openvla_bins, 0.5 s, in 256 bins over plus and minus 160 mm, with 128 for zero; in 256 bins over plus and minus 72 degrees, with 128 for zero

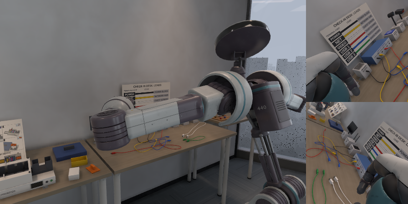R 567 22 1704, -17 95 24, -98 -18 3, 9, tips 24 37 133, 26 79 135, 9 54 93. L -142 154 1291, -3 87 49, 3 49 -87, 9, tips 21 -37 153, 23 -79 155, 9 -54 93. Base. Camera 1425, 0 -98 -18

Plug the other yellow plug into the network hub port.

128 128 128 128 128 128 20 128 128 128 128 128 128 128 128 128 179 141 185 140 90 103 20 128 128 128 128 128 128 128 128 128 128 128 128
